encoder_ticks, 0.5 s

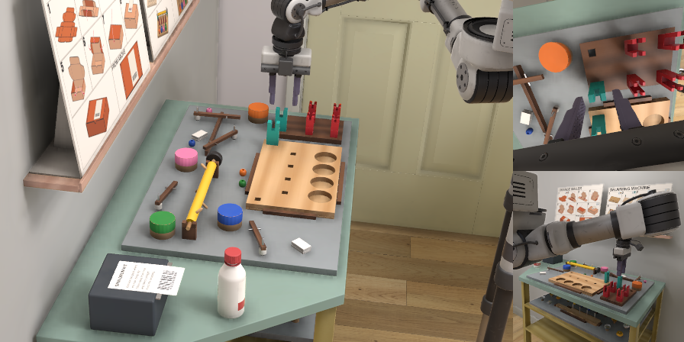R joints 63 107 -89 114 -75 84 -53, 681 -39 107, 0 0 -100, -97 -24 0, 41. Torso joints 616. Base. Camera 226 1707 953, 24 -83 -50, -95 -31 4
2770,3260,1033,3350,1199,3004,1439,41,616,0,0,2048

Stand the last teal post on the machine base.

2760,3234,984,3361,1152,2964,1493,41,616,0,0,2048
